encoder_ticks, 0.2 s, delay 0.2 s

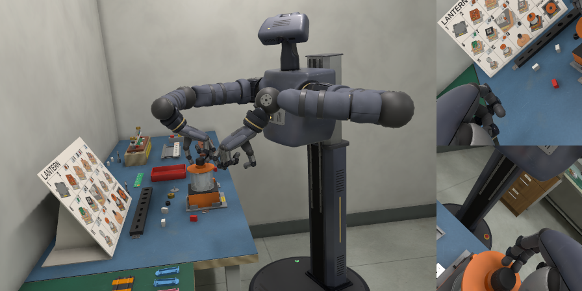R joints 92 4 -89 65 127 -104 -105, 462 33 164, -1 1 -100, -99 16 1, 39, tips 15 20 124, 24 74 125, 6 73 125, -10 40 66, -21 39 60. L joints 112 83 -103 127 84 -61 23, 449 290 192, 0 0 -100, -91 42 0, 30, tips 16 -16 107, 16 -78 107, 6 -44 74, -10 -41 66, -21 -39 60. Torso joints 634. Base. Camera 904 1241 555, -38 -89 -26, -91 41 -9
3094,2098,1040,2789,3495,870,857,39,15,20,124,24,74,125,6,73,125,-10,40,66,-21,39,60,3323,2991,881,3497,3009,1352,2307,30,16,-16,107,16,-78,107,6,-44,74,-10,-41,66,-21,-39,60,634,0,0,2048

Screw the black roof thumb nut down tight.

3095,2099,1038,2794,3489,874,859,22,15,27,124,24,68,125,6,68,125,-10,40,66,-22,39,59,3323,2991,881,3496,3009,1352,2307,29,16,-15,107,16,-78,107,6,-44,73,-10,-41,65,-21,-39,60,634,0,0,2048
